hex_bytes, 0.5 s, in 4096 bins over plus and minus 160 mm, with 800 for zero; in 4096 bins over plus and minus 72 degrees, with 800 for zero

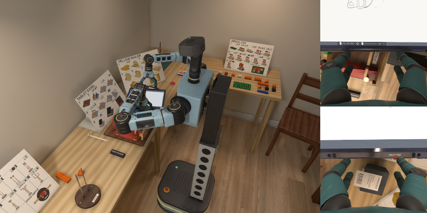R -78 1033 1501, -2 97 -24, -99 1 10, 100, tips 19 -58 131, 19 58 131, -19 58 131, -19 -58 131. L -106 1035 1219, 3 97 23, 99 0 -10, 100, tips 19 58 131, 19 -58 131, -19 -58 131, -19 58 131. Base. Camera 1212, 1 64 77, 100 -1 0

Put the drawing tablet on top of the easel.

8018048028008008003C68008008008008008008008008008008008007FE7FB8018008008001198008008008008008008008008008008008007EA8AF816
